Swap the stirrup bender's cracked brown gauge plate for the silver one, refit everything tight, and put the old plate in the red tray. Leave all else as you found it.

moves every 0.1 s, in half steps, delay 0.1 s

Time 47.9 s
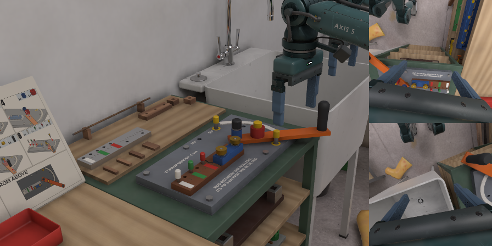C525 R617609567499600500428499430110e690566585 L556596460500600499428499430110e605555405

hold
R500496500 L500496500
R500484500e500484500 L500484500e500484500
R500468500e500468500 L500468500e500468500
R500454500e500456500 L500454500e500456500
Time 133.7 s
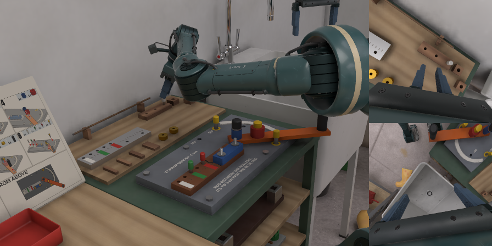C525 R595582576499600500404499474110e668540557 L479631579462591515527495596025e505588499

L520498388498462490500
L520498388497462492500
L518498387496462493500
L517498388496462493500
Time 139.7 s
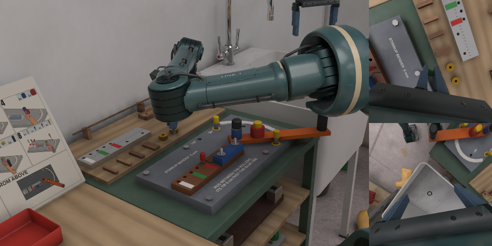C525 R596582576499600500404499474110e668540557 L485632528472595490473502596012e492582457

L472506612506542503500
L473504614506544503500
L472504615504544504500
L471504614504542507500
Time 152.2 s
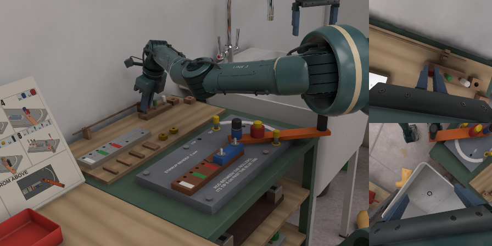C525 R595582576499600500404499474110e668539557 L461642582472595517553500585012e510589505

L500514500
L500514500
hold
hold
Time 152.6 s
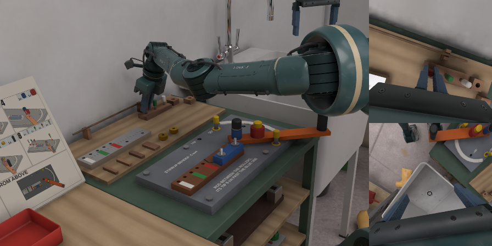C525 R596582576499600500404499474110e668539557 L461643582472594518553500585012e510590505

hold
L500506500500500500513
hold
hold
hold
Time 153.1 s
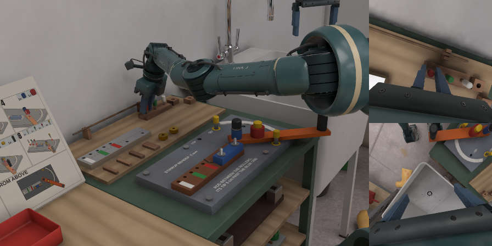C525 R595582576499600500404499474110e668539557 L461644582472594518553500585025e510590505

L501482499
L500456500
L501430496501492499500e486470489
L508420486506478494500e476468479
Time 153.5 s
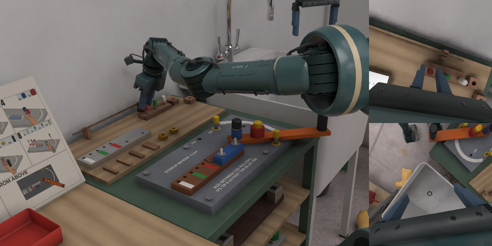C525 R595582576499600500404499474110e668539557 L461638582472594518552499585025e509589505

L521432470507466490516
L535456450507462487500
L550480429505462486500
L560492413504460484500
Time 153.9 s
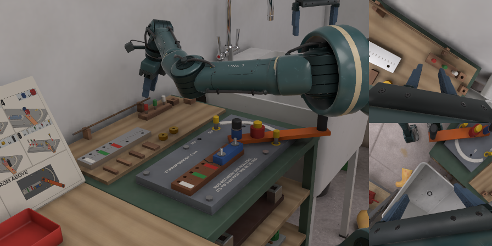C525 R596582576499600500404499474110e668540557 L467626574474595516530492595041e503585497

L568500404503458483500
L569504403503458483500
L571504401500456483500
L571502401500456483500
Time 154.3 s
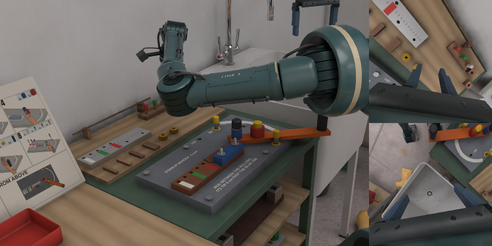C525 R596582576499600500404499474110e668540557 L482625555480597513499487599041e495588478

L569502403500458483500
L569504403498458484500
L569504403498456484500
L571502404498456484500
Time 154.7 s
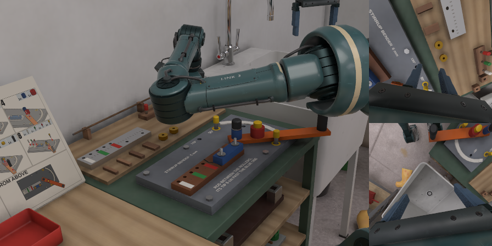C525 R595582576499600500404499474110e668540557 L497625535487599508467488594041e492584460

L571502404497456486500
L572502403496456487500
L569502403494458486500
L568502404494458486500e520436430
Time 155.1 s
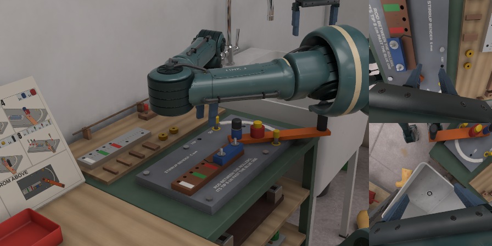C525 R596582576499600500404499474110e668540557 L512625515493600504438493578041e493573444

L560502418497462489500
L544502440497472492500
L526500464497484494500
L511500486
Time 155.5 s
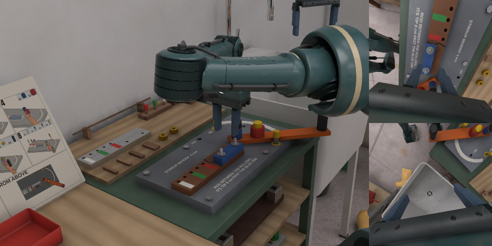C525 R596582576499600500404499474110e668540557 L523626500499600501421499562041e498561431

L503500497499498499500
hold
hold
L500514500
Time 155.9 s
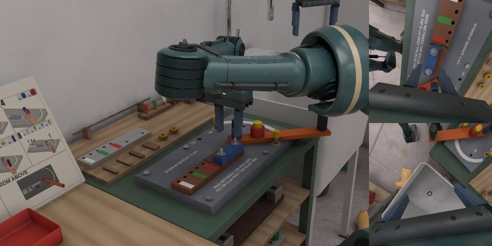C525 R596582576499600500404499474110e668540557 L524625499500600500420500560041e498560429

L499530501
L500546503
L499552501
L500548500
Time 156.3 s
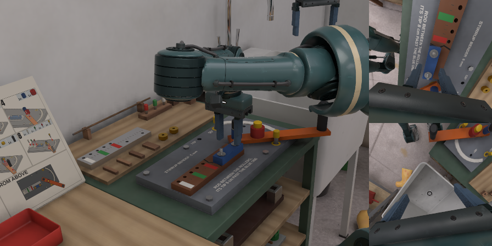C525 R596582576499600500404499474110e668540557 L524631499500600500420500560041e497561431

L500538500
L500528500
L499518501
L500510500
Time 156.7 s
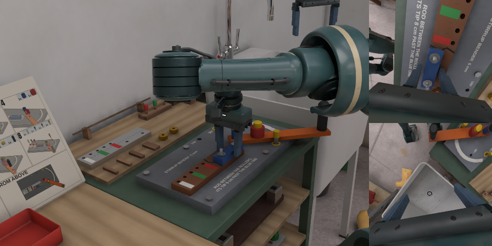C525 R596582576499600500404499474110e668540557 L524640499500600500420500560041e496563433

hold
hold
L500498500501500499460
hold
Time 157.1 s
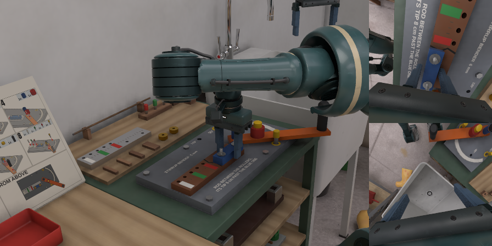C525 R596582576499600500404499474110e668540557 L524641499500600500420500560041e496563434

hold
hold
hold
hold
L500478500
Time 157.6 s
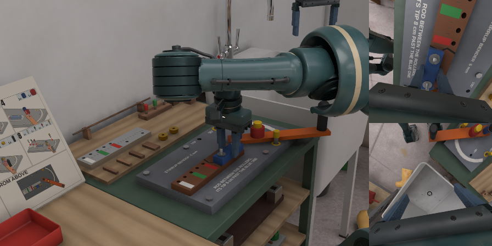C525 R596582576499600500404499474110e668540557 L524641499500600500420500560030e496563433

L500454500
L500432500
L500424503
L499432513
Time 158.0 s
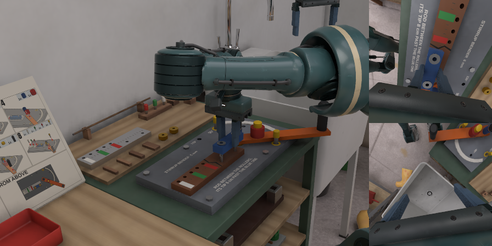C525 R596582576499600500404499474110e668540557 L524631499500600500420500560030e498560431

L499450530
L499472555
L500490578
L497498598
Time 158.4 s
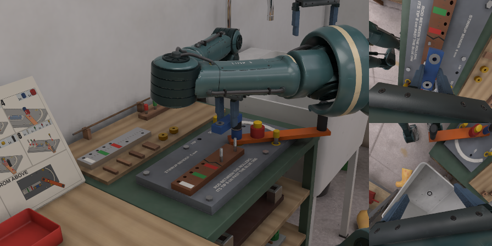C525 R596582576499600500404499474110e668540557 L524622507501600500420500560030e495566436

L497498609e492596623
L499502605501500501500e506574617
L500510595e513552599
L500534572
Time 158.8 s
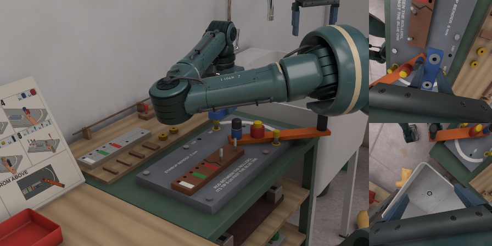C525 R595582576499600500404499474110e668539557 L523623529501600500420501560030e492585460

L499560550
L500578523
L500580506
L500560500
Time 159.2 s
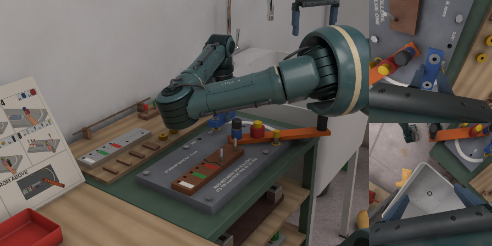C525 R595582576499600500404499474110e668540557 L522637538500600500420500560030e495593470

L499536499
L500520500
L499514499
L501506499
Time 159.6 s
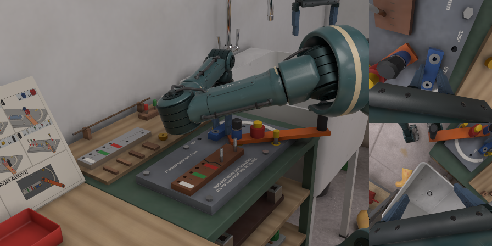C525 R595582576499600500404499474110e668540557 L522645538500600500420500560030e495595468

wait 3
L500500500
L500502500
hold
hold
L500504500500500500511
hold
hold
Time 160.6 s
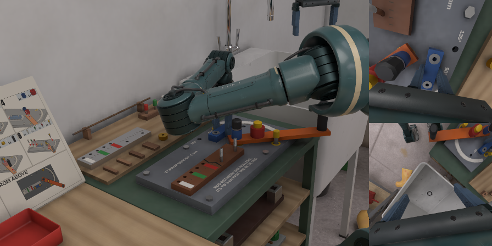C525 R596582576499600500404499474110e668540557 L522645538500600500420500561030e496596468

hold
L500504500
hold
L500486500
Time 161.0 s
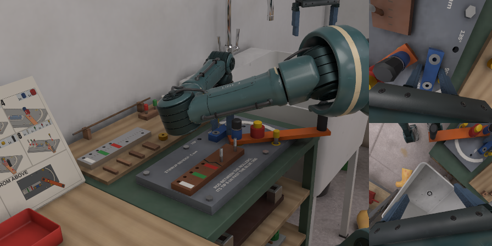C525 R596582576499600500404499474110e668540557 L522646538500600500420500560041e496596468

L500462500
L499436499
L499418499
L497414492
